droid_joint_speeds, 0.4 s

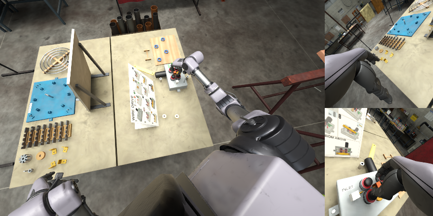R joints 10 34 90 41 -63 -11, 529 -464 130, 1 0 -100, 98 18 1, 32, tips 15 23 124, 23 70 125, 5 70 125, -11 40 66, -27 37 59. L joints -3 29 140 3 -109 49, 379 393 288, 0 0 -100, -78 -63 0, 96, tips 15 12 123, 26 -105 124, 5 -106 125, -16 -106 122, -40 -102 103. Torso joints 637. Base. Camera 199 -35 842, 24 -21 -95, -66 -75 0

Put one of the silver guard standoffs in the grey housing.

[0.52, -0.45, -0.62, -0.06, -0.13, -0.79, 0.66, 0.000, 0.000, 0.000, 0.000, 0.000, 0.000, 0.000, 0.000, 0.000, 0.000, 0.000, 0.000, 0.000, 0.000, 0.000, 0.00, -0.01, 0.00, -0.01, 0.00, -0.01, 0.00, 0.000, 0.000, 0.000, 0.000, 0.000, 0.000, 0.000, 0.000, 0.000, 0.000, 0.000, 0.000, 0.000, 0.000, 0.000, 0.000, 0.000, 0.000, 0.000]
